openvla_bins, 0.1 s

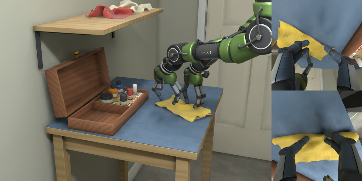R 243 52 1475, 1 95 32, 58 25 -77, 39, tips 0 -29 146, 12 28 146, -12 28 146. L 131 32 1388, 15 78 60, -90 -14 42, 40, tips 0 29 146, 12 -28 147, -12 -28 146. Base. Camera 559, 0 -94 -33

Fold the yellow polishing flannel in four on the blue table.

127 128 128 128 128 128 54 128 131 128 128 126 128 128 125 128 128 128 128 128 128 128 81 128 128 128 128 128 128 128 128 128 128 128 128
